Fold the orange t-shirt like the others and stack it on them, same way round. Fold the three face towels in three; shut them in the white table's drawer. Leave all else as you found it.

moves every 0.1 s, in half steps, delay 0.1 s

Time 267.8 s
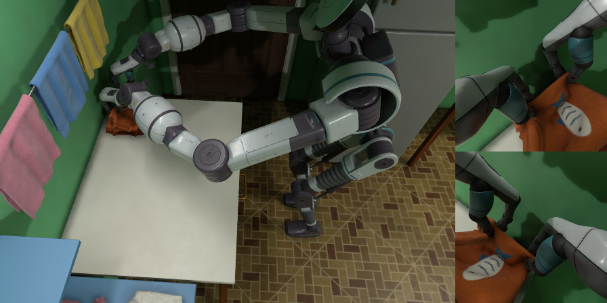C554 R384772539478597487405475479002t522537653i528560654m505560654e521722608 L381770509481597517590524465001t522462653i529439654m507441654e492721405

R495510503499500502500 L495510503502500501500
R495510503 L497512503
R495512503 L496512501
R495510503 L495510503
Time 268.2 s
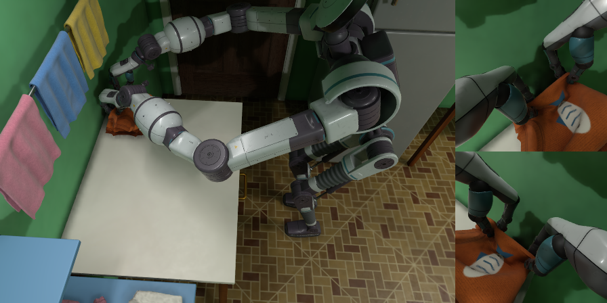C554 R383774539477596486406474480002t522537653i528560654m505560654e521723607 L380772510480596518590525465001t522462653i529439654m507441654e492723406

R497510503 L495510503501500502500
R497510503501500502500 L496512501
R494512502 L496512501
R494512502 L496512501
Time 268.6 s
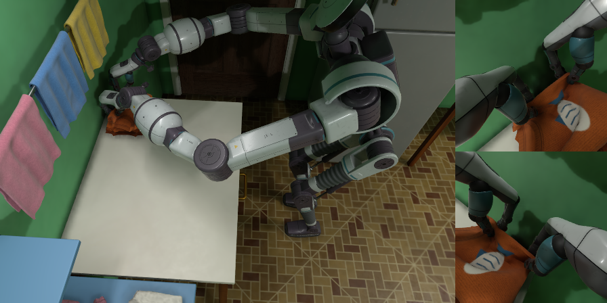C554 R382777540476596486406474480002t522537653i528560654m505560654e520724606 L378774510479596518590526465001t522462653i529439654m507441654e492724407

R500500500 L500500500
R502498499
hold
hold
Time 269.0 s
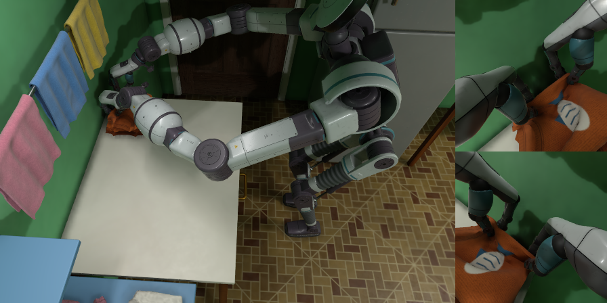C554 R382777540476596486406474480002t522537653i528560654m505560654e521724607 L379774510479596518590526465001t522462653i529439654m507441654e492724407

R498500501
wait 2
Rt502525492i501486494m501495496 Lt502476493i499514494m500505497
Rt501515496i502501499m501505499 Lt501486496i500499499m499494499
Rt500504499i501514500m501512500 Lt500497500i501494499m499488501
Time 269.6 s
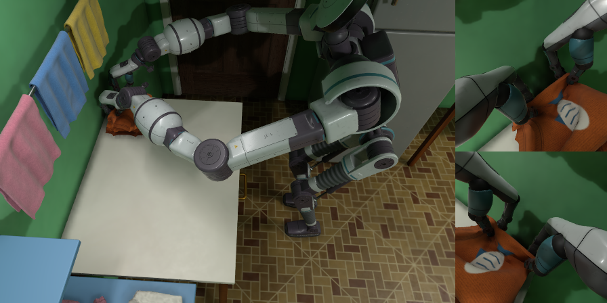C554 R382777540476596486406474480003t522539653i530562654m505562654e520724606 L379774510479596518590526465002t522460653i528437655m506439654e492724407

Rt499499500i500516500m501512500 Lt500502500i501485501m499483501
Ri500515500m500514501 Lt500504501i501483501m500485501
Rt499496501 Lt500504501i500487500m500492500
Ri500502500m500504500 Lt500504501i500497499m500498500
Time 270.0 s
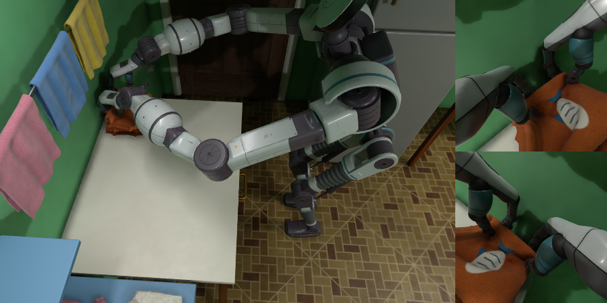C554 R382777540476596486406474480019t521538653i530578654m506577654e521724606 L378774510479596518590526465019t522461653i530421655m506422655e492724407

Rt500499500 L500502500
Rt500501500 Li500502500
Rm500499500
Rt500501500 Li500501500
Rt500505499i500498500m500499500
Rt501506498i500497499m500498499
Rt501505499 Lt499503501
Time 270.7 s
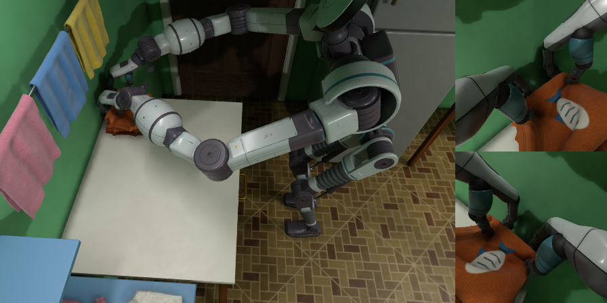C554 R382777540476596486406474480017t521540653i530578654m506578654e521724606 L378774510479596518590526465020t522462653i530422654m506421654e492724407

Rt500501500i500499500m500499500
hold
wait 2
R496492499t500499500 L496492499t500504500i500498500m500498500
R492480500t500498500i500502500m500501500 L492482500t500505500
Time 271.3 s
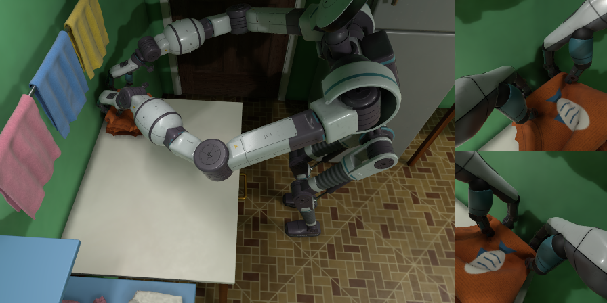C554 R382777540476596486406474480014t522542652i530576654m506577654e520724606 L378774510479596518590526465021t521463654i530421654m506421654e492724407

R492466500t500495500i500503500m500503500 L490468501t500505500
R494458500t500494501i500504501m500504501 L492458502t500501500
R498450501 L498450501t500498500
R504446499m500501500 L504448499
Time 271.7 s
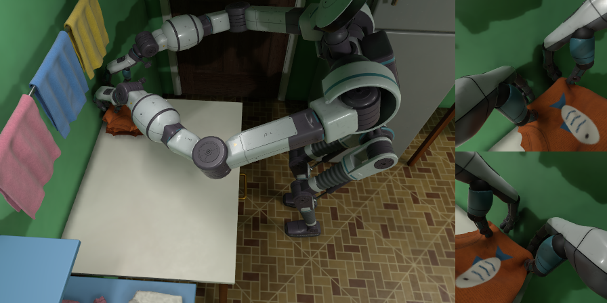C554 R380770540476596486406474480023t522537653i530580655m506580655e519721606 L377767511479596518590526465027t521467654i530420654m506420654e491721408

R510448499 L509448495e495472483
R518454499 L517452493
R529464499499500498500 L529464486499502498500
R538476496 L538474480499504498500
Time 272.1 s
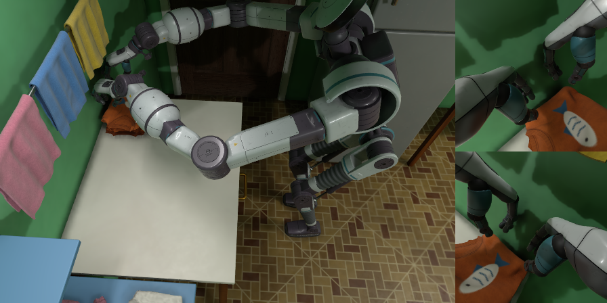C554 R384759540476596486406474480025t522535653i530580655m506580654e521717610 L381756509479596518590526465025t521465654i530420654m506420654e491716402

R541484497501498496500 L542482472497504497500
R543488497501498496500 L544488472
R541490497501500496500 L545490474499504496500
R543494499500500494500 L544492472498504494500e515494455
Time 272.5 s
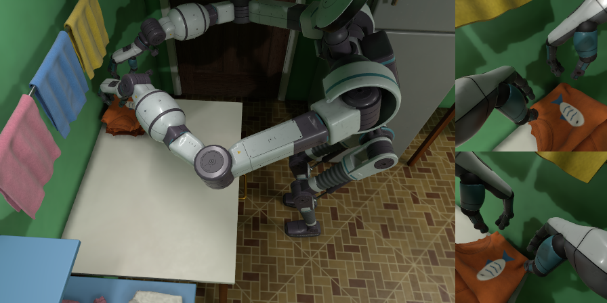C554 R392756539478597486405475479025t522535653i530580655m506580654e524716614 L389753504481597517590524463025t521465654i530420654m506420654e493716395

R543492497 L544492472498504494500e515488455
R541492497501498496500 L546494471498504494500e515492457
R541496497500498494500 L546496471497504497500e517494456
R541496497500500494500 L544496470497504497500
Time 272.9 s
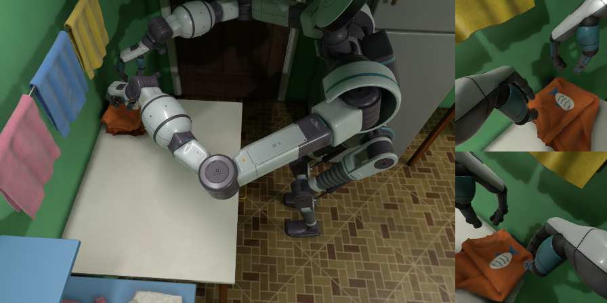C554 R402754539482597487405479478025t522535653i530580655m506580654e529714620 L400752497484597516589521460025t521465654i530420654m506420654e497714383

R541496497500500494500 L544496470498504494500
R541498497503500495500 L544498472498504494500
R539500500503500495500 L544500472497504495500
R539500498502500493500 L545500474496504493500
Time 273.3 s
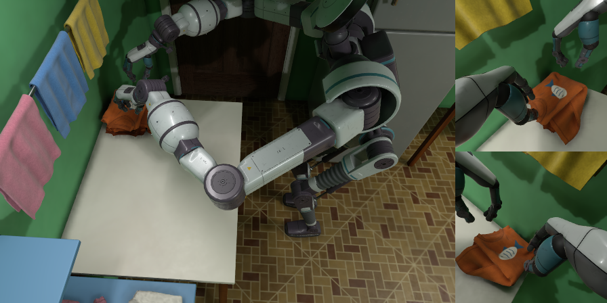C554 R411754538484598488404482478025t522535653i530580655m506580654e533714624 L409751491487598515588519457025t521465654i530420654m506420654e502714374

R537500498502500493500 L544500472496502493500e517488464
R537500498502500493500 L547502473494502493500e516486467
R537502498504500493500 L546502471495504495500e518488466
R537502498504502493500 L545500474494504493500
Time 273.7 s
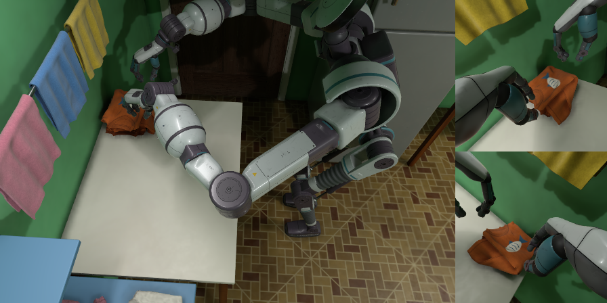C554 R418754538488599490403486478025t522535653i530580655m506580654e535713626 L418752486490599512588514455025t521465654i530420654m506420654e504712369

R535502501506502492500 L544502472492504494500
R535504501506502492500 L545504474492502494500
R533504499506502492500 L545504476492502494500
R533506499506502490500 L545504476492504492500
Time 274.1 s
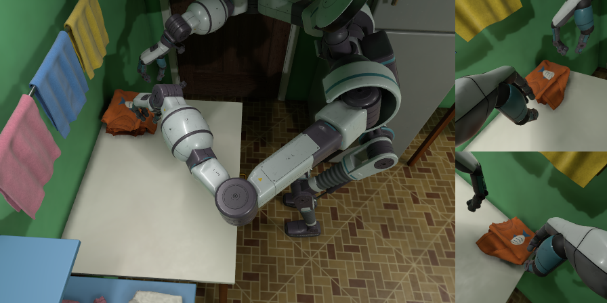C554 R426754539493600495402492480025t522535653i530580655m506580654e537711628 L429752479494600507588508453025t521465654i530420654m506420654e509711361

R531506500506502492500 L541506475492504492500
R529508501506502492500 L537506478492502494500
R523508500506502492500 L530506482492502494500e508488485
R516504500505502495500 L524504487e506490490
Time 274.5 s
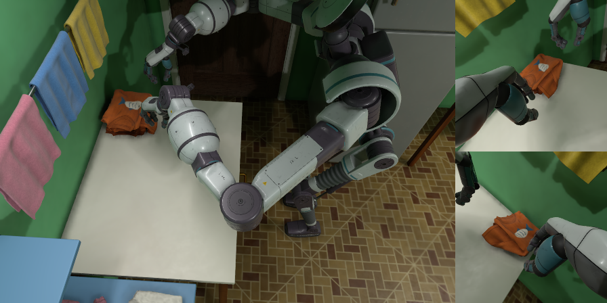C554 R433756539499600499402499481025t522535653i530580655m506580654e538710629 L437753474499600501587502451025t521465654i530420654m506420654e512709357

L512502493497500497500e503494495
R502502501 L503502497e500498500
hold
hold
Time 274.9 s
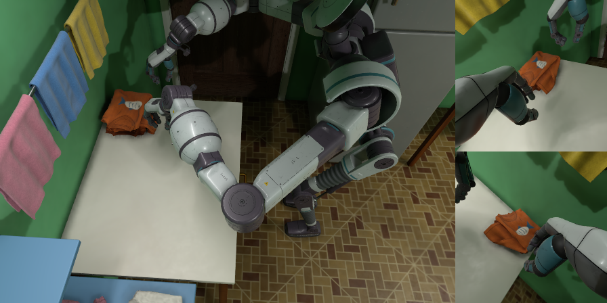C554 R434756539500600500402500482025t522535653i530580655m506580654e538710629 L438754473500600500587500451025t521465654i530420654m506420654e512708356

R494500493t500499500i500501500m500501500 L499502490500506500500t500501500i500498500m500498500
R488500485t500496500i500504500m500505500 L499504480502512501500t500505500i500495500m500495500
R478502473t500492500i500508500m500508500 L498508468504516501500
R474502464500502500500t500491500i500509500m500509500 L496512462506522500500
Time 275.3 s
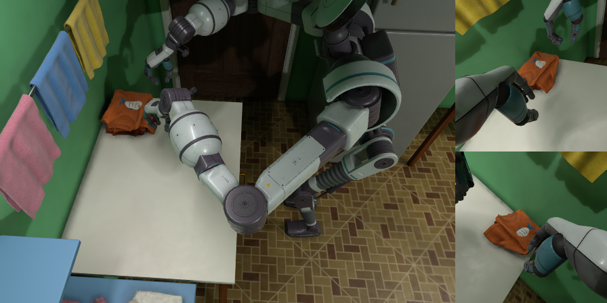C554 R432756537500600500402500482030t521533653i530583655m506583654e536710628 L438754471499600501584501446031t521468654i530416654m506416654e514708355

R470504458 L494516456506526500500
R467506455 L496518455506528500500
R465506454500502500500 L496520455506528498500
R462508452 L495520460508528500500
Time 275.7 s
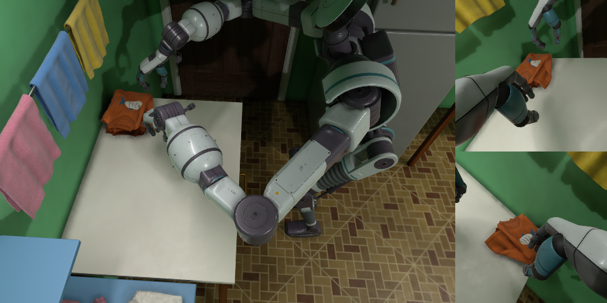C554 R426757528500600500402500483045t521526653i530591655m506591654e529712621 L438758462500600504572503431035t521470654i530415654m506415655e520709348

R462510450 L496522462508528500500e522502480
R463512448 L495524464508528500500
R463514446501502502500 L489524468507528502500
R460520444501504504500 L486528471507528502500
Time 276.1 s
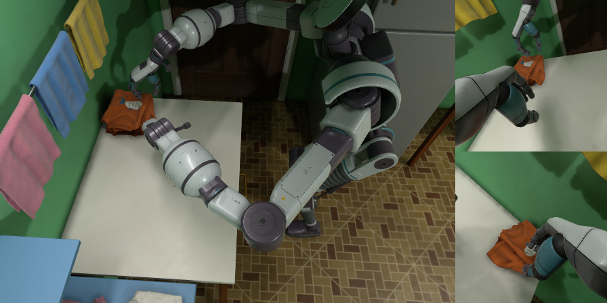C554 R418759517501600500401501483045t521525653i530591655m506591654e520714611 L437762454501600510556508418035t521470654i530415654m506415655e525710343

R460526442499504504500 L480530472507526502500
R460530442500502506500 L479534475507526502500
R462532444500502506500 L475534478507526502500
R465532447500502506500 L476532481507524502500
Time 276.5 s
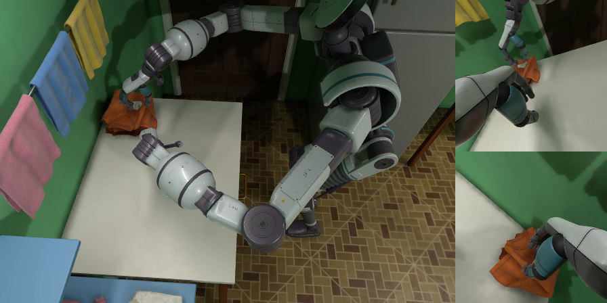C554 R408766504498600500401498486045t521525653i530591655m506591654e511717596 L432770448501599515537513408035t521470654i530415654m506415655e526716345

R472526458499502504500 L480524487505518503500
R482518470499502504500 L486518493503514503500
R490508484 L493510496e493498506
Le496494501
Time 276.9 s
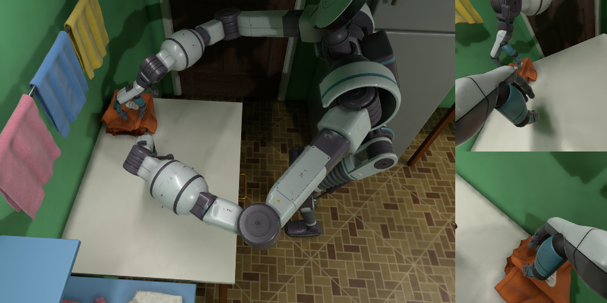C554 R404770497496600499401496487045t521525653i530591655m506591654e508719590 L429774447501598518527517405035t521470654i530415654m506415655e524720348

hold
hold
L500500500
R501502498500504500500
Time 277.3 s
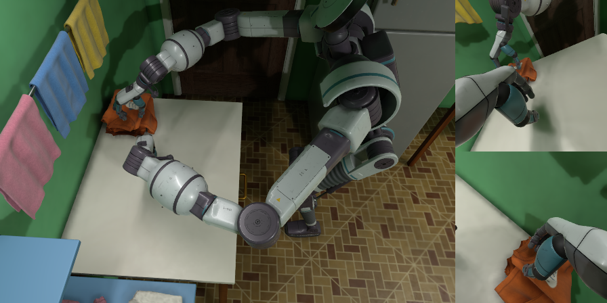C554 R404770497495600499401495487045t521525653i530591655m506591654e508720589 L429774446501598517527517405035t521470654i530415654m506415655e524719348

R502506493500508500500
R501508489500510500500
R502508491501510498500
R502508491501510498500
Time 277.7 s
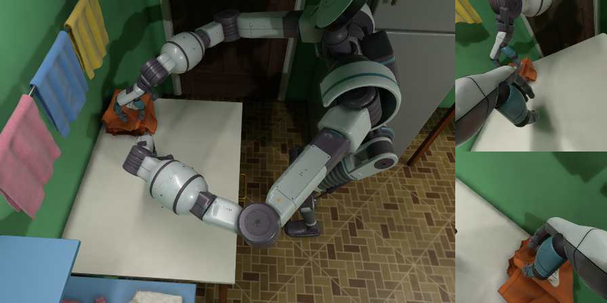C554 R404771495496600499400496494045t521525653i530591655m506591654e507721587 L429774446501598517527517405035t521470654i530415654m506415655e524719348

R502508491500510500500
R502508491500510500500
R502508493499510498500
R502510493501508498500
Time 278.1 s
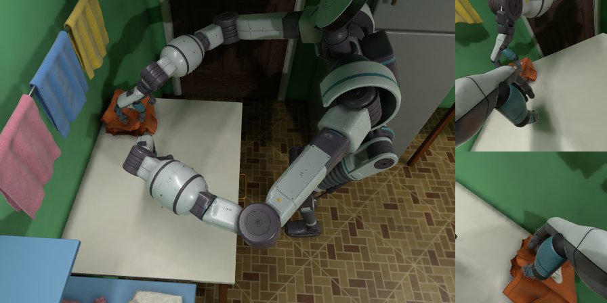C554 R404773494496600500400496500045t521525653i530591655m506591654e506721585 L429774447501598517527516405035t521470654i530415654m506415655e524719348

R502510493502508499500
R500510494500508500500
R501512496499506498500
R501512496499504498500
